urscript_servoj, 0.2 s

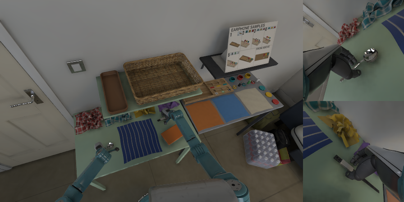R joints 50 11 -16 51 18 -53 0, 675 -248 15, 0 0 -100, 100 9 0, 32, tips 15 23 124, 21 70 125, 4 71 125. L joints 52 43 -67 94 19 -72 80, 549 270 18, 0 0 -100, -91 -41 0, 28, tips 15 -25 124, 21 -68 125, 4 -68 125. Torso joints 279. Base. Camera 156 110 1095, 53 -23 -81, -32 -95 6
servoj([0.8812, 0.1842, -0.2747, 0.8902, 0.3114, -0.9316, 0.0067]) # right
rq_move(170) # right
set_thumb([0.015, 0.023, 0.124]) # right
set_index([0.021, 0.070, 0.125]) # right
set_middle([0.004, 0.071, 0.125]) # right
servoj([0.9045, 0.7458, -1.1730, 1.6489, 0.3402, -1.2580, 1.3988]) # left
rq_move(182) # left
set_thumb([0.015, -0.025, 0.124]) # left
set_index([0.021, -0.068, 0.125]) # left
set_middle([0.004, -0.068, 0.125]) # left
set_torso([0.279])
set_base([0.000, 0.000, 0.0000])

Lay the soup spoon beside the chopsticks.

servoj([0.8828, 0.1818, -0.2754, 0.8790, 0.3110, -0.9239, 0.0046]) # right
rq_move(171) # right
servoj([0.9032, 0.7459, -1.1731, 1.6465, 0.3384, -1.2546, 1.3992]) # left
rq_move(180) # left
set_thumb([0.016, -0.025, 0.124]) # left
